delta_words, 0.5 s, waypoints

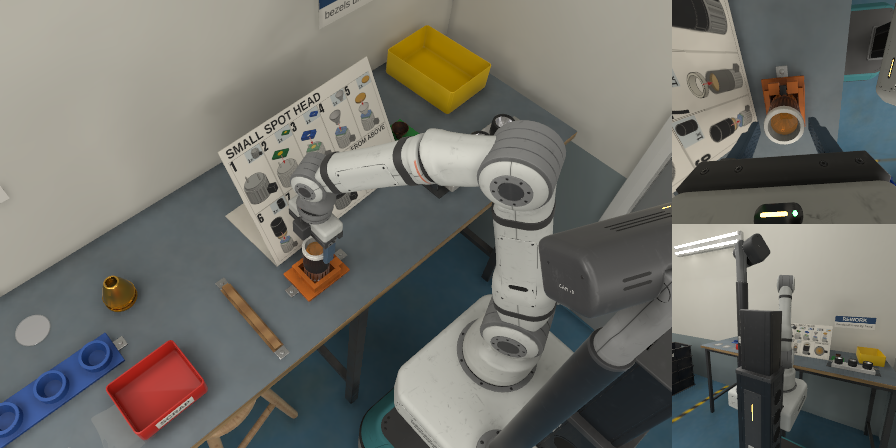R -35 1005 633, -1 100 0, 66 1 -75, 69. Base. Camera 1120, 1 83 56, 100 -1 0

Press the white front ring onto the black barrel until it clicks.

R right 24 up 71 near 12 tipaway 0 open 41 B500500500
